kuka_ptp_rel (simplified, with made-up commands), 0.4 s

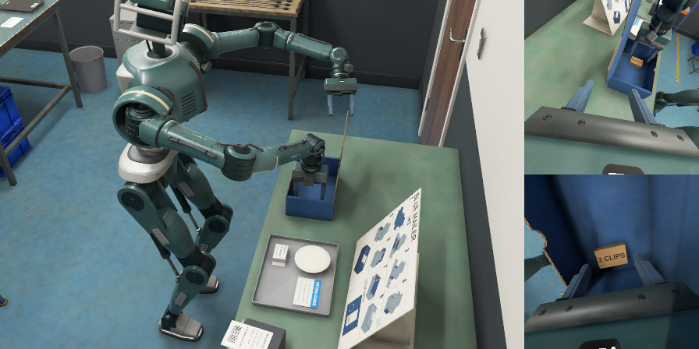R joints 82 16 -102 72 87 -74 -34, 523 -67 859, 0 0 -100, 100 1 0, 76. L joints 79 51 -83 68 134 -64 -75, 587 225 1008, 18 -78 -61, -98 -22 -1, 64. Torso joints 422. Base. Camera 667 -1404 2080, -17 74 -65, 98 22 -1

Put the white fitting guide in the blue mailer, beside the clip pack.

R: PTP_REL {A1 4.59, A2 10.49, A3 2.67, A4 10.78, A5 1.37, A6 -4.54, A7 -0.46}
R: GRIP(89.4)
L: PTP_REL {A1 0.01, A2 -0.04, A3 -0.02, A4 0.02, A5 -0.04, A6 0.04, A7 0.05}
